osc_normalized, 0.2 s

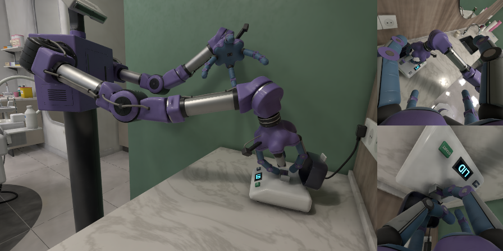R 880 -342 987, 42 20 -88, 24 92 32, 23, tips 0 31 132, 23 0 179, 0 73 179, -23 0 178. L 716 -193 1307, 7 -84 -54, -24 -54 80, 195, tips 0 110 179, 110 0 179, 0 -110 179, -110 0 179. Camera 592 -950 1254, -4 97 -22, 100 5 4

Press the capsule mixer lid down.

[0.000, 0.000, 0.000, 0.000, 0.000, 0.000, 0.75, 0.000, 0.000, 0.000, 0.000, 0.000, 0.000, 0.000, 0.000, 0.000, 0.000, 0.000, 0.000, 0.000, 0.000, 0.000, 0.000, 0.000, 0.000, -1.00, 0.000, 0.000, 0.000, 0.000, 0.000, 0.000, 0.000, 0.000, 0.000, 0.000, 0.000, 0.000]
